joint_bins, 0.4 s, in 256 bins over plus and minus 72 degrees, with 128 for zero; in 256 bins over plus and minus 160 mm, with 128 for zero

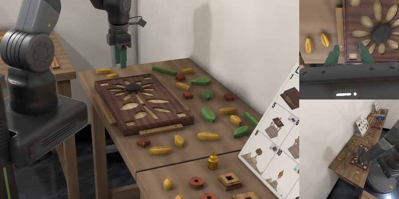R joints 1 33 109 -1 38 34, 436 -74 94, 0 -1 -100, -57 -82 0, 46. Torso joints 424. Camera -822 -928 679, 78 45 -44, 50 -86 0

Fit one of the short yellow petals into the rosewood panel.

113 139 120 128 126 137 96 128
